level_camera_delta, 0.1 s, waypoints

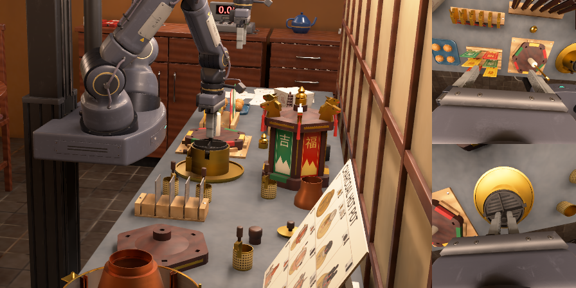R 4 527 1899, 0 100 0, -31 0 -95, 13. L 100 321 2342, 0 100 0, -13 0 -99, 110. Base. Camera 651, 1 28 96, 100 -4 0

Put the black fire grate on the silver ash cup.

R500508500500500500494 L500500499500500500500 B500501500
